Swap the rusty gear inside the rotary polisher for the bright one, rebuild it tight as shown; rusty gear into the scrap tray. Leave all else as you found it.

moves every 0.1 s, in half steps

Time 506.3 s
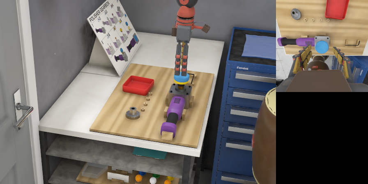C528 R546687660500600500517500598082e624555631

hold
hold
R504514500
R506530499
R508538498
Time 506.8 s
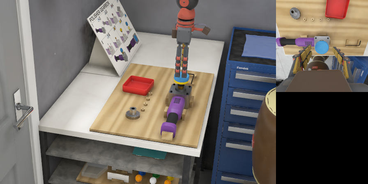C528 R546690660501600500517500598082e622556631

R503530499
R503514499
hold
R503496499
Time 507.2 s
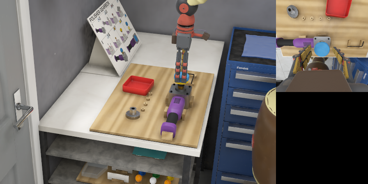C528 R546694660501600500517500598083e620557632

hold
hold
R502498501500500500461
hold
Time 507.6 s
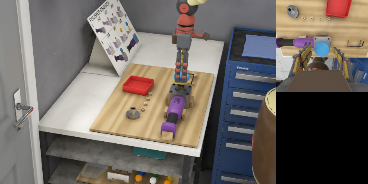C528 R546694660501600500517500598082e620557632

hold
hold
hold
hold
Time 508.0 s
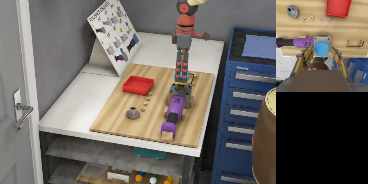C528 R546694660501600500517500598065e620557632

hold
hold
hold
hold
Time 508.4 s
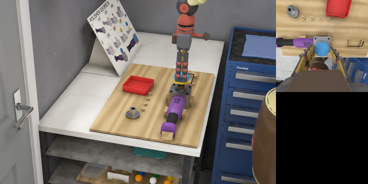C528 R546694660501600500517500599057e620557632

hold
hold
R502494501
R502488501
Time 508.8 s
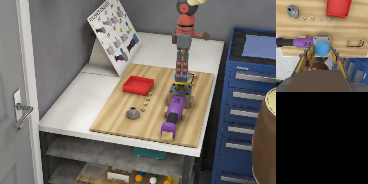C528 R546694660501600500517500599057e620557632

R502482501
R503478499
R503484499
hold
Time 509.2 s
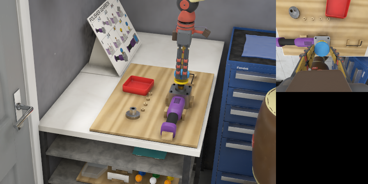C528 R547691660500600500517500598057e622556631

hold
hold
R499494502500504500500
R493490500500508500500
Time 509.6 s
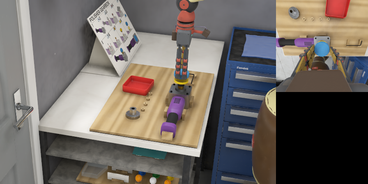C528 R546691660501600500519500598057e622556632

R480488502500518500500
R464492501500530500500
R441500500500550500500
R421510502500566500500
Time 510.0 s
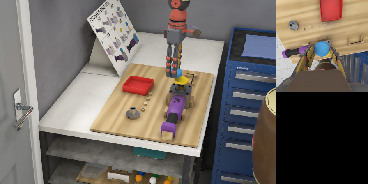C528 R537690660501600500544499590057e617558633

R403522500501580503500
R395534502501588503500
R395544502501590503500
R397554501501588503500
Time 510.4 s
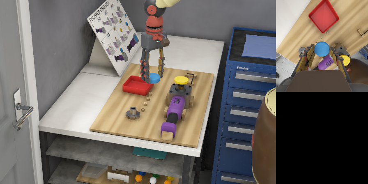C528 R515698661502600500588499548057e599568636

R403564500501584503500
R412570501501576503500
R428572502502562504500
R447570502501548506500
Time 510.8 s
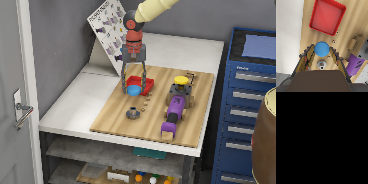C528 R498713661502600500600498501057e582582638

R467560500500532504500
R483544501501520503500
R493526500
R500514500
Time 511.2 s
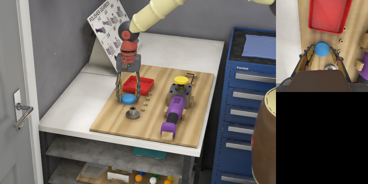C528 R494721661501600500599499488057e576590639

hold
hold
R502500501500500500513
hold
hold
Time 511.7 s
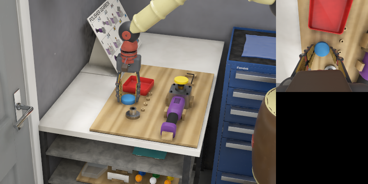C528 R494721661500600500599500488057e576590640

hold
R502500501
hold
hold
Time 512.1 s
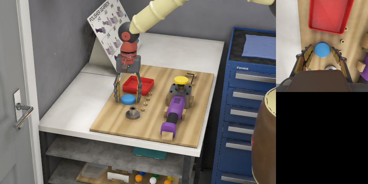C528 R493722661500600500599500488070e575591640

hold
R504492500
R502486501
R506472502500504500500
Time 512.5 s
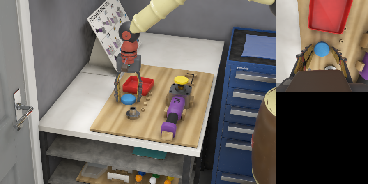C528 R494721661500600500599500488070e576590639

R512454500500510500500
R528436501500520500500
R545424500500534500500
R565418499500550500500
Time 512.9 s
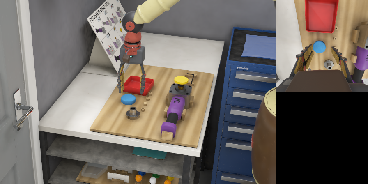C528 R498710661500600500597500475070e583582638

R581420499500566500500
R593428500498576499500
R602438501498584499500
R607450499499588497500
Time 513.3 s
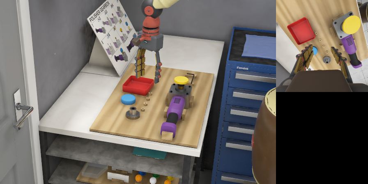C528 R516696660499600500572501431070e600567636

R613460498499590497500
R608470498499586497500
R598482498499580497500
R581496499499566497500
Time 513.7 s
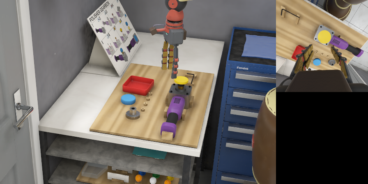C528 R537690660499600500520501402070e617558632

R561508501499550497500
R539512501499532497500
R522510500499518497500
R510506499
